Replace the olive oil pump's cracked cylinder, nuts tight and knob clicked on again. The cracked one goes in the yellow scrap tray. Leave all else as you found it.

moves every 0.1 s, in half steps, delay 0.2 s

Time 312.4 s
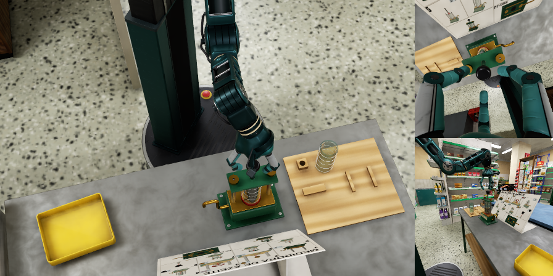C561 R520841423500600500420500560061t500461652i533519652m467519652e501806495

R501518499
R500506500
hold
Rt500502500i498499500m502499500
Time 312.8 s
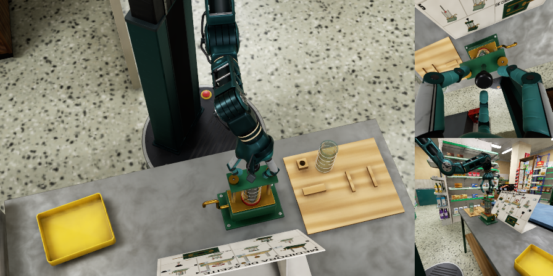C561 R520846423500600500420500560061t500461652i533519652m467519652e501807496

Rt500505500i496498500m504498500
hold
Rt500505500i496498500m504498500
Rt500505500i496498500m504498500
Ri496498500m504498500
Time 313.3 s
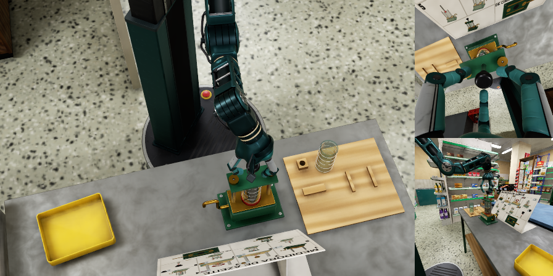C561 R520846423500600500420500560053t500466652i530517652m470517652e501807496

Rt500504500i496498500m504498500
Rt500504500i496498500m504498500
Rt500504500i496498500m504498500
Rt500504500i496498500m504498500
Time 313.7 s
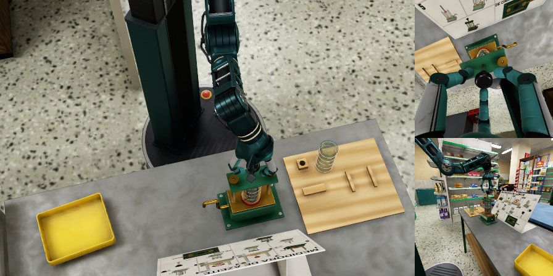C561 R520846423500600500420500560043t500471652i526515652m474515652e501807496

Rt500504500i496498500m504498500
Rt500504500i496498500m504498500
Rt500504500i496498500m504498500
Rt500503499i496498498m504498498
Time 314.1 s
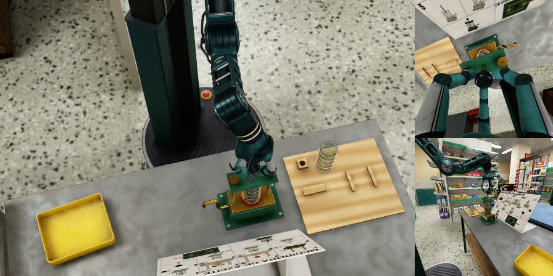C561 R520846423500600500420500560033t500476652i521512652m478513652e501807496

Rt500511495i486492493m514492493
Rt500519491i477487486m524486486
Ri477487487
Rt500514494i482490491m518490491
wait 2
R500478500
R500456500
R500440497t500515493i481489490m519489490
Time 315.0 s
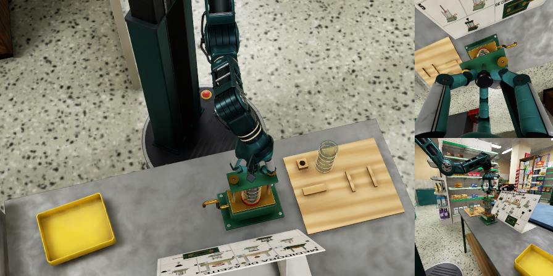C561 R520846423500600500420500560029t500478652i520511652m480512652e501807496

R500438500
R500444500t500517492i479488488m521488488
R501454501t500519491i476486486m524486486
R500464500t500520490i475486485m525486485
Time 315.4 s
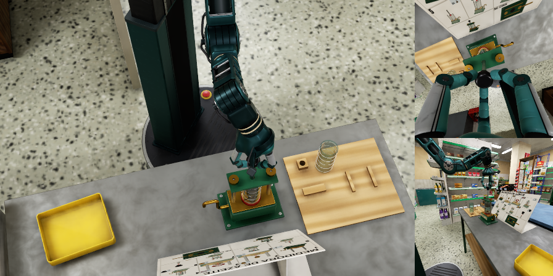C561 R520834423500600500420500560029t500478652i520511652m480511652e501804493

R500468500
R500472500
R500468500
R500484503
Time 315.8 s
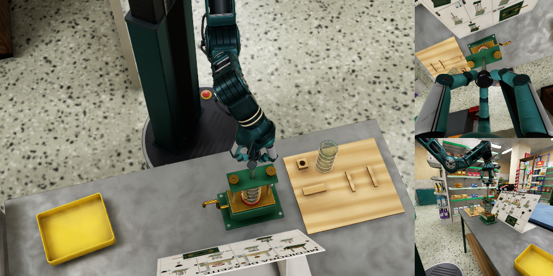C561 R520827423500600500420500560028t500478652i519511652m480511652e501802490

Rt500517492i478487488m522488488
Rt500513494i483490491m517490491
hold
R502502504
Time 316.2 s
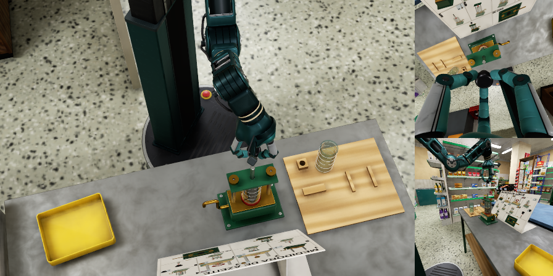C561 R520824423500600500420500560028t500478652i519511652m480511652e502801489

R509502525
R520504552
R531506578
R539510596
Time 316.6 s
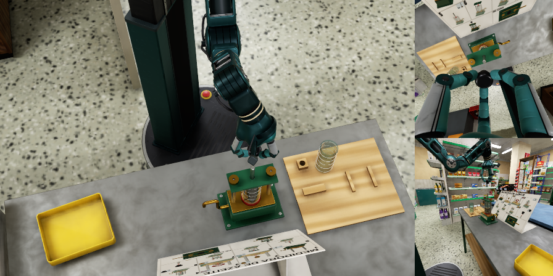C561 R521824425500600500420500560028t500478652i519511652m480511652e502802491

R541520603t500516493i480488489m520489489
R538534600t500518491i477487487m523487487
R534554589t500520490i475486485m525486485
R531572575t500517491i478487487m522488487
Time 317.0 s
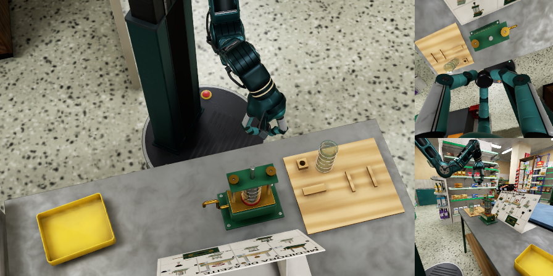C561 R529827446500600499420500560028t500478652i519511652m480511652e505814508

R522590556t500513494i483490491m517490491
R514602538
R506608520t500514494i481489490m519490490
R503610508t500516492i479488488m521488488
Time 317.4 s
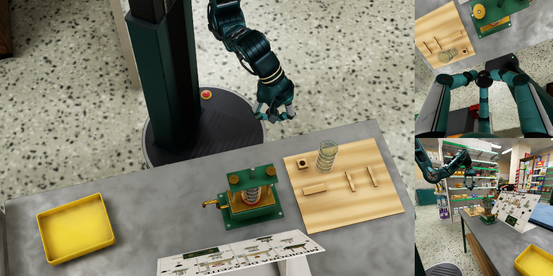C561 R535841459500600500420500560028t500478652i519511652m480511652e504819522

R501612501t500519491i476486486m524487486
R500612500t500520490i475486485m525486485
R500612500
R500612500
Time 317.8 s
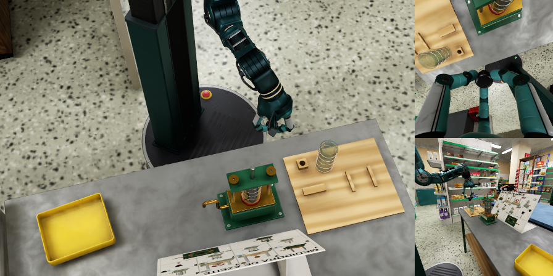C561 R536864462500600501420499560028t500478652i519511652m480511652e501822533

R501610499
R501606499
R500594497
R500578497
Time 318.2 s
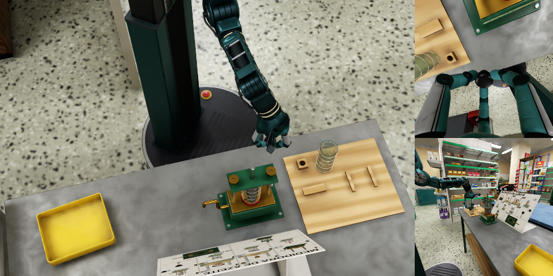C561 R536891462499600501420499560028t500478651i519511652m481511652e501822534

R499560499
R500542500
R500528500
R501518499t500515493i481489489m519490490
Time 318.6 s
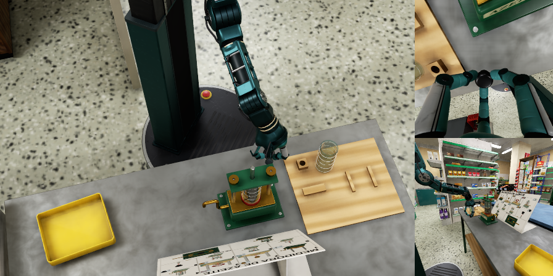C561 R535906462500600501420499560028t500478651i519511652m481511652e502821529

R500510500t500505498i493496497m507496497
Rt500499500i501500500m499500500
Rt500499500
Rt500498500i501501500m499501500
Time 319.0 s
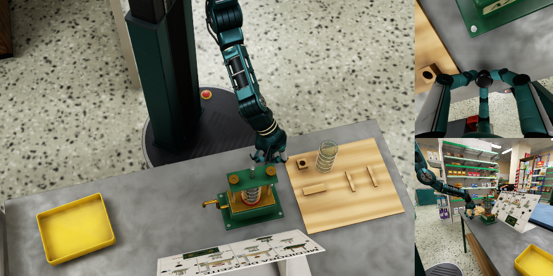C561 R536910462500600500420500560030t500477652i520512652m480512652e503821528

Rt500498500i502501500m498501500
Rt500494500i505503500m495503500
Rt500490500i510506500m491505500
Ri508505500
Rt500494500
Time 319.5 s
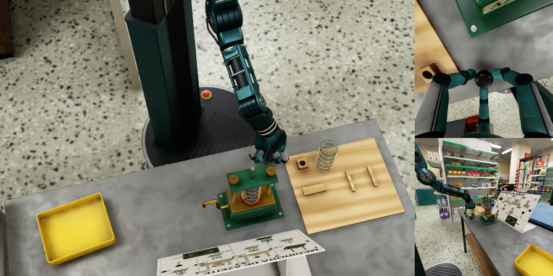C561 R536910462500600500420500560039t500472652i524514652m476514652e503821528

hold
hold
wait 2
R500472500
R500442500
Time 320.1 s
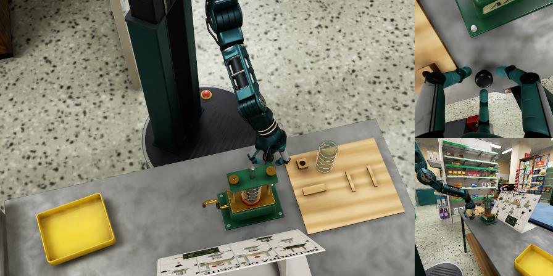C561 R536910462500600500420500560054t500464652i531518652m470518652e503821528

R500414500
R500396500
R500388500
R500388500
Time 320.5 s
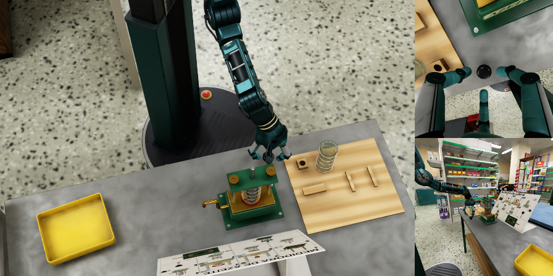C561 R536899462500600500420500560054t500464652i531518652m470518652e501822533

R500386497
R500386494t500499500
R499388486501498501500t500503500i495497499m505497499
R499390475501496501500t500501500i499499500m501499500
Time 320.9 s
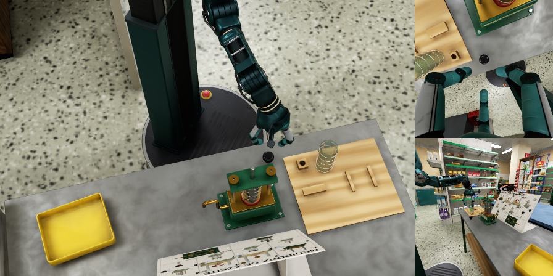C561 R536872462500600500420500560055t500464652i531518652m470518652e501822535

R498400455500492500500t500504499i495497499m505497499
R496414434501490499500t500510497i488493496m512493496
R492440411503486500500t500500501i500500501m499500501
R492468397501484501500t500504500i494497499m505497499
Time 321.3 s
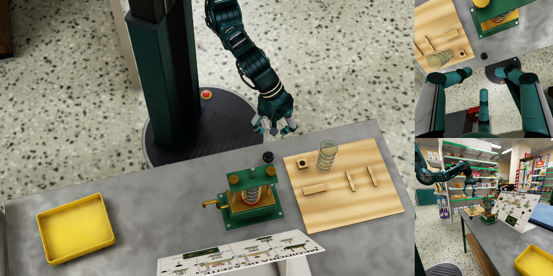C561 R535853457500600499418501558049t500466652i528516652m472516652e503820526

R493494390500482500500t500497502i503502502m496502502
R493514396500484500500t500502500i498499500m502499500
R494540427500488500500t500508498i490495497m510494497
R496562461497494500500t500502500i499499500m501499500
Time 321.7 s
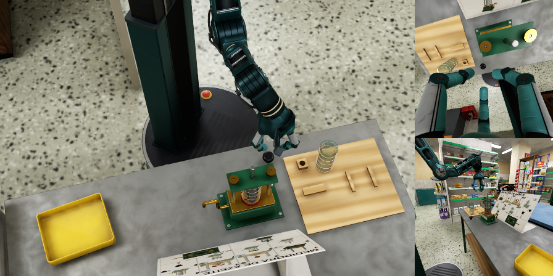C561 R534845434500600501412500547039t500470652i523513651m477513651e506809500

R498564487t500499501i504502502m496502502
R500550497
R501538501
R500528503i502501500
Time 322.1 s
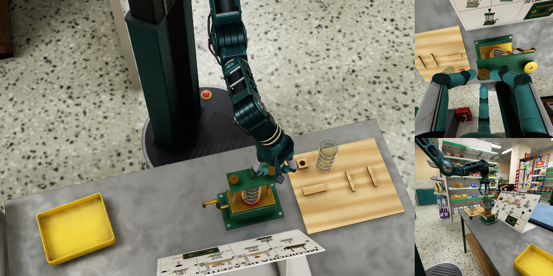C561 R533856426500600501410499543036t500473652i522513652m478513652e506807498

R500516500
R500506500
hold
hold
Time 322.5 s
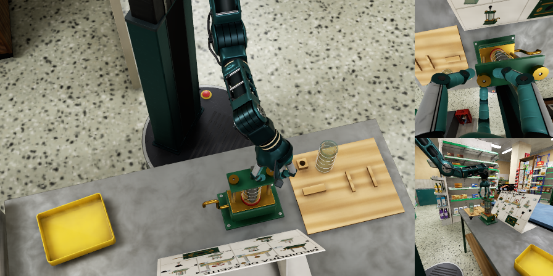C561 R533861426500600500410500543041t500472652i525514652m475514653e506808498

R499504501t500505500i496498500m505497500
hold
R499504501t500505500i496498500
Rt500505500i496498500m505497500
Rt500505500i496498500m504497500
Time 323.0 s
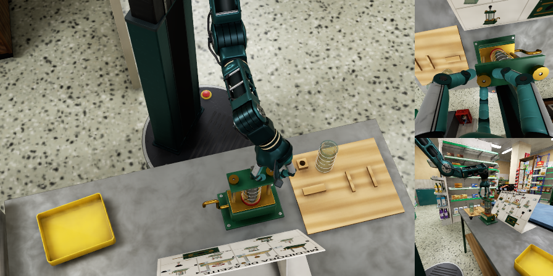C561 R533861426500600500410500543034t500476652i522513652m478513653e505808499

Rt500505500i496498500m504497500
Rt500499500i496498500m504498500
R500504500i496498500m501500500
Rt500502499i499500500
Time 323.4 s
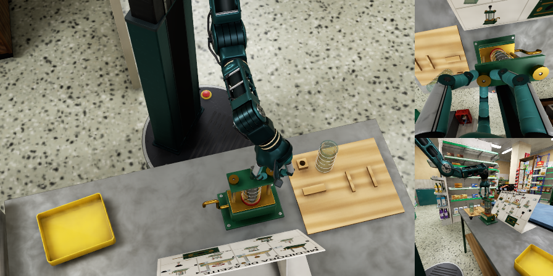C561 R533861426500600500410500543025t500480653i518511652m482510652e505808499

Rt500513495i488493493m513493493
Rt500522490i477486485m524486485
R500504500500492500500t500528485i469482477m532482477
R499504501501454501500
R497502500501412501500t500525486
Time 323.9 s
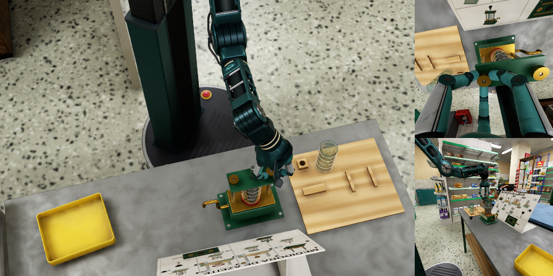C561 R533861426500600500410500543021t500482652i516509652m484509652e505808499

R499502499501388501500m530483478
R499502499501386499500i469482477m530483478
R499502499501398499500
R500502497501412499500i470483478m530484478
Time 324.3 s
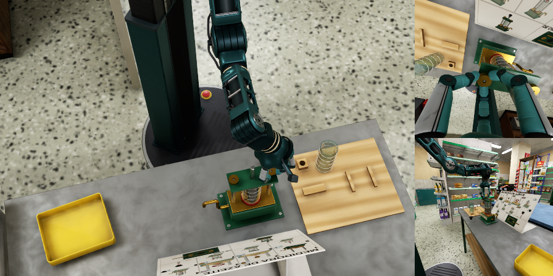C561 R533861426499600500400499492020t500482652i516509652m485509651e506802490

R500502497501424501500
R500502497501454501500i469483477m530484478
R501502499500482500500i469483478m530484478
Rm531484478
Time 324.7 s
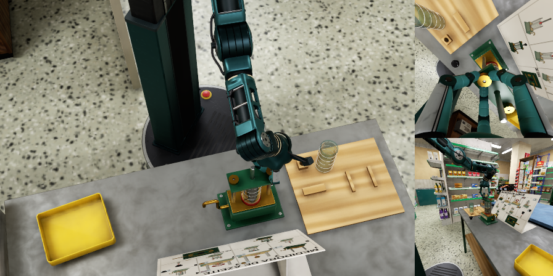C561 R533861427500600500426500433020t500482652i516509651m485509651e509786477

Ri469483478m531484479
R500500500i469483478m531484478
Ri469483478m531484478
Ri469483478m531485478
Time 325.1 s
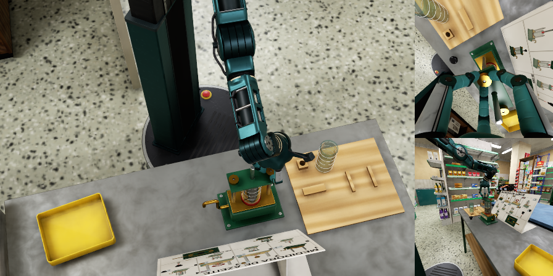C561 R533861427501600500431500428020t500483652i516510652m485509651e510784476

Ri469483478m531485478
R500500500i469483478m531485478
Ri469483478m531485478
Ri469484478m531485478
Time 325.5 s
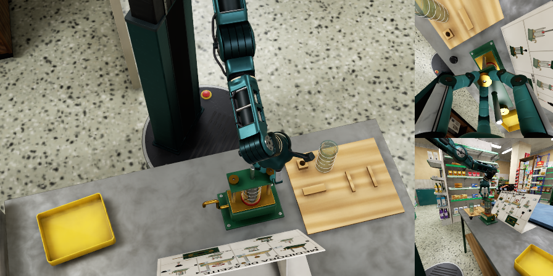C561 R533861427500600500431500428020t500483652i517510652m485509651e509785476

Ri469484478m531485478
Rt500522488i471485481m529487481
Rt500510495i486493493m514494493
Rt500499500i500500501m500500501
Rt500499500i501500500m499500500
Rt500499500i501501500m499501500
Rt500499499i501501499m499501499
Rt500497499i503502499m497502499
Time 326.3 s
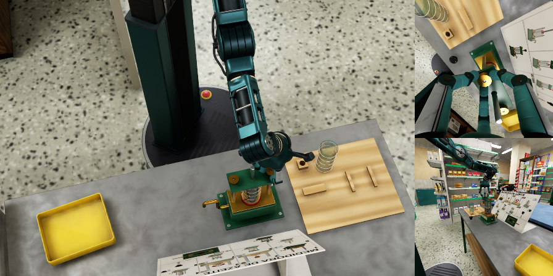C561 R533861427500600500431500428024t500480652i518511652m483510652e510785476

Rt500492500i506504500m494504500
hold
Rt500496501
Rt500500501i502501501m499501501
Rt500501500i500500501
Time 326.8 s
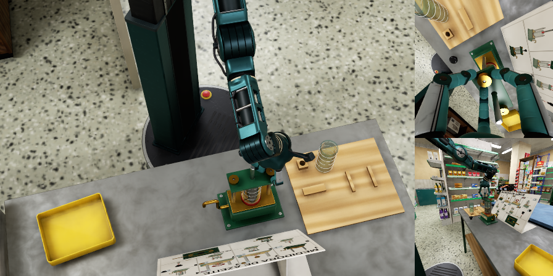C561 R533861427500600500431500428037t500473652i523513652m478513652e510785476

R500502497500504500500t500505498i494496498m506497498
R498504496500526500500t500511496i486492495m513492495
R499504499500558500500t500515494i481489491m519489491
R499500501500580500500
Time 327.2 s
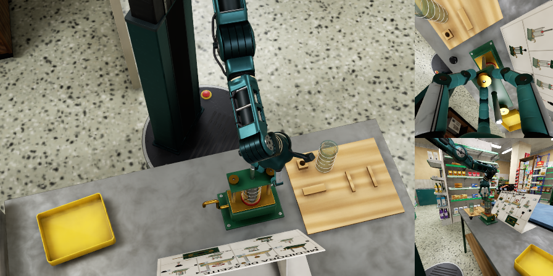C561 R533861426500600500429500430032t500476651i521512651m479512651e510785476

R500498500500596500500t500512495m514492493
R500500500500608500500
R500500500499614499500t500511496i488493494
R501498501499606499500
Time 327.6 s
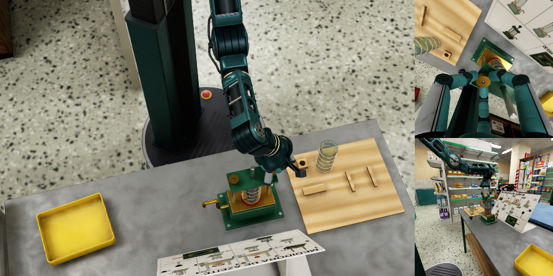C561 R533862426499600501400499493022t500480650i516509649m484509650e506801490

R501498501499566499500
R500500500500524500500
R500500500t500508496i490494494m511493494
R500500500499494501500t500507497i492495496m510494496
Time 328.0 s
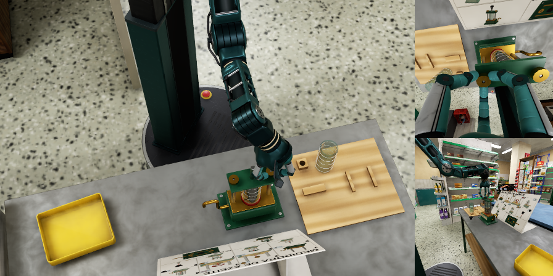C561 R533862426501600500409500542022t500480651i516509650m484509650e505808498

R500500500499456501500t500508496i490494495m511493494
R500500500500412500500t500506498i493496497m509494496
R500500500501390501500
R501500499500388500500t500508497i490494495m510494495
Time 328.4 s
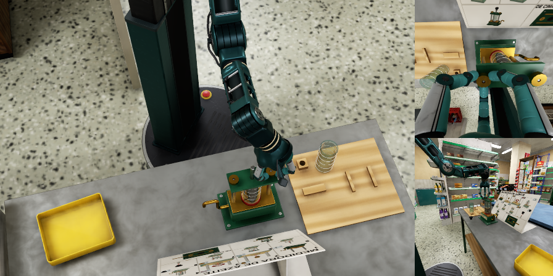C561 R533862426500600500403500522022t500480651i516509650m484509650e505807497

R501500499501398499500t500510496i488493494m512492494
R500500500503412500500t500511495i487492493m514491492
R500500500501426501500t500508497i491495496m510494495
R500500500501456501500t500502499i497498499m503498499
